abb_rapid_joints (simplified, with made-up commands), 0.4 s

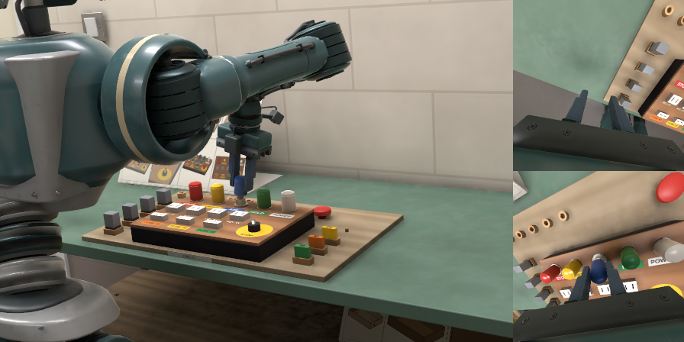R joints 96 16 -110 84 -78 62 -112, 495 -7 104, 2 19 -98, -8 -98 -19, 28. L joints 68 76 -65 116 87 -96 50, 384 351 162, -1 0 -100, 18 -98 0, 39. Torso joints 374. Base. Camera -730 -902 530, 79 55 -26, 55 -83 -9
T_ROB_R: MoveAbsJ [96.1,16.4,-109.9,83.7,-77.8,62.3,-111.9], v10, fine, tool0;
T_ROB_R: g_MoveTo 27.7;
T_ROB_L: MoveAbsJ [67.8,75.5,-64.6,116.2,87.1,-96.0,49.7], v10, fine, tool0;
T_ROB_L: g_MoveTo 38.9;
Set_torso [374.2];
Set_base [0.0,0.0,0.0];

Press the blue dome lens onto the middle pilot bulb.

T_ROB_R: MoveAbsJ [95.2,16.2,-110.3,83.3,-78.5,61.5,-111.9], v30, fine, tool0;
T_ROB_R: g_MoveTo 19.9;
Set_base [-0.2,-0.2,0.0];
